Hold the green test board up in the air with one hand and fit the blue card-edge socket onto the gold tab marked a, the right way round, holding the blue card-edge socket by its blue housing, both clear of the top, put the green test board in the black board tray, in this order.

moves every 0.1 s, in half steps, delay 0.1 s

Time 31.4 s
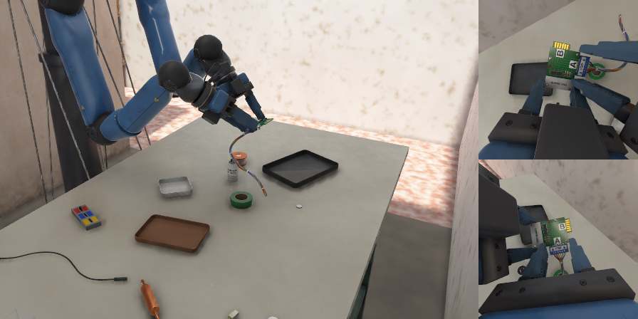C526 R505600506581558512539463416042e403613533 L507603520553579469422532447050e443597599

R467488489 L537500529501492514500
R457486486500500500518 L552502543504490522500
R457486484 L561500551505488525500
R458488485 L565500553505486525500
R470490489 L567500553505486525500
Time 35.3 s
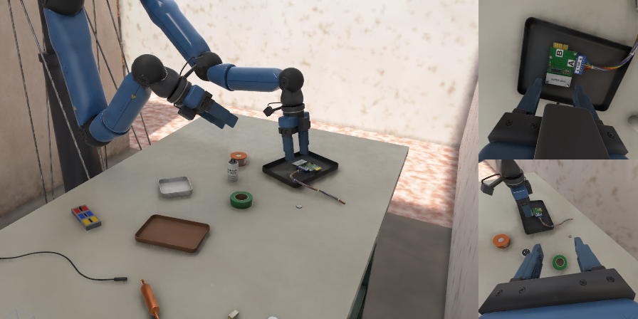C526 R491596501581558512539463416060e397614532 L543638548514598486429500429061e471585606

L485448515
L486458513
L491472509
L495486504
hold
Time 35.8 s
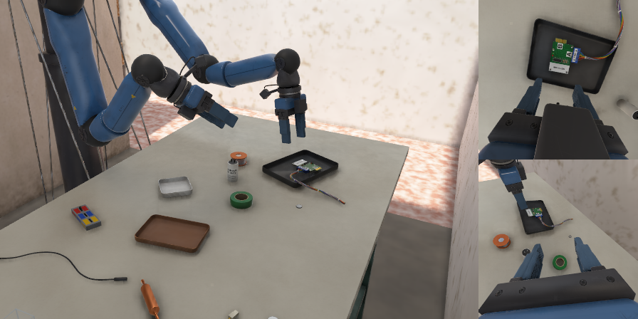C526 R491595501581558512539463416060e397614532 L540626552514598486429500429061e470587607

hold
hold
hold
hold
hold
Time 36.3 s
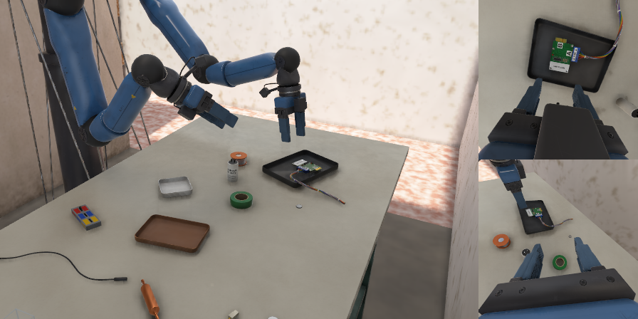C526 R491596501581558512539463416060e397614532 L539626552514598486429500429061e470587607

hold
hold
hold
hold
hold
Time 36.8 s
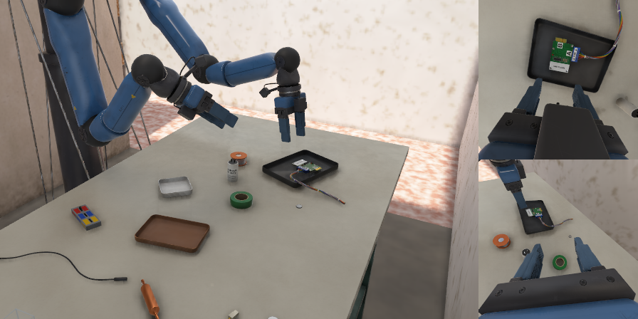C526 R491596501581558512539463416060e397614532 L539626552514598486429500429061e470587607

done
